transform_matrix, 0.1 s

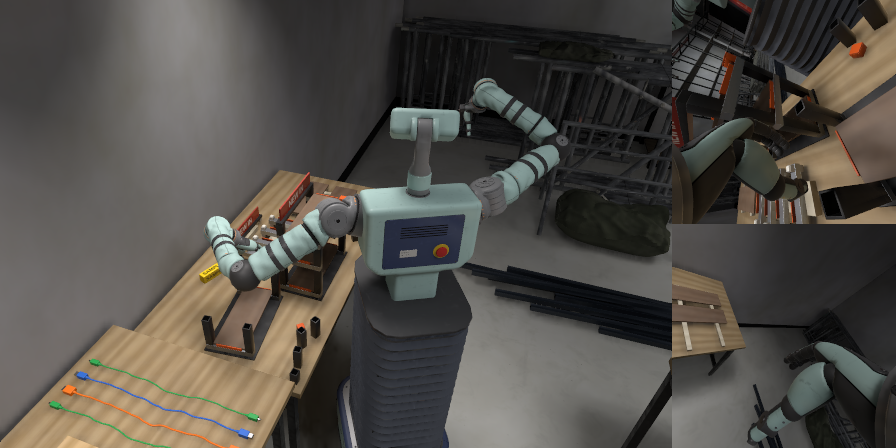R 467 -308 549, 0 0 -100, 100 0 0, 81, tips 13 -10 103, 18 89 104, 3 90 105. L 279 505 178, 33 1 -94, -4 100 0, 44, tips 12 -11 104, 18 -67 105, 4 -67 105. Base. Camera -1137 413 1336, 80 -12 -59, -14 -99 1
right matrix: -0.001 1.000 -0.004 0.467 1.000 0.001 0.002 -0.308 0.002 -0.004 -1.000 0.549; gripper: 0.081; thumb: 0.013 -0.010 0.103; index: 0.018 0.089 0.104; middle: 0.003 0.090 0.105
left matrix: -0.942 -0.044 0.332 0.279 -0.043 0.999 0.011 0.505 -0.332 -0.004 -0.943 0.178; gripper: 0.044; thumb: 0.012 -0.011 0.104; index: 0.018 -0.067 0.105; middle: 0.004 -0.067 0.105
base: 0.000 0.000 0.000

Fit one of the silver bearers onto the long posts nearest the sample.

right matrix: -0.001 1.000 -0.005 0.468 1.000 0.001 0.002 -0.308 0.002 -0.005 -1.000 0.549
left matrix: -0.942 -0.166 0.293 0.299 -0.158 0.986 0.049 0.505 -0.297 0.000 -0.955 0.177; index: 0.018 -0.068 0.105
